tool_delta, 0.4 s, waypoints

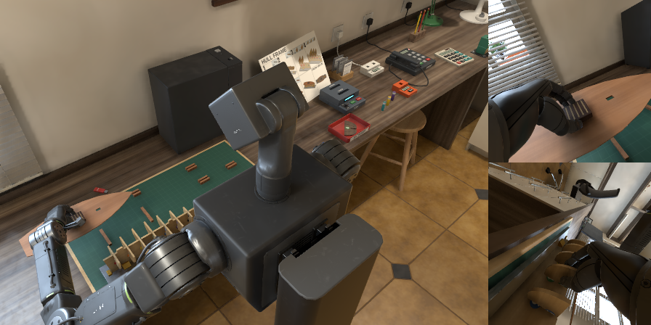R -276 1051 760, -67 35 65, -69 3 -73, 4, tips 13 30 104, 20 47 106, 5 46 105, -8 36 47, -19 35 43. L -527 963 780, 16 87 46, 59 29 -75, 28, tips 13 -18 105, 20 -59 105, 5 -59 105, -8 -36 47, -18 -35 42. Base. Camera 1135, 0 68 73, 100 0 0

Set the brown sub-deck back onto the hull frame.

R474498490499499501513t500494500i500507500m500508500r500498505l500499504 L500500500500500499485t503474491i498513496m499512496r500500500l501501501 B500501500
